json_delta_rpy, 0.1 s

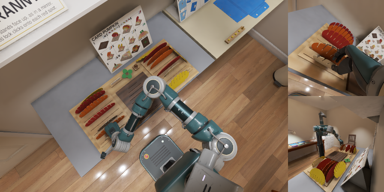R 428 146 115, 0 -1 -100, 100 1 0, 14, tips 15 32 125, 24 62 125, 6 61 126, -10 40 66, -21 39 59. Base. Camera 271 44 1082, 20 -19 -96, -65 -76 1

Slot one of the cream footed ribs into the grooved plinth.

{"arm": {"position": {"x": -0.5, "y": -0.4, "z": -2.6}, "rotation": {"roll": 0.0, "pitch": -0.3, "yaw": 0.0}}}
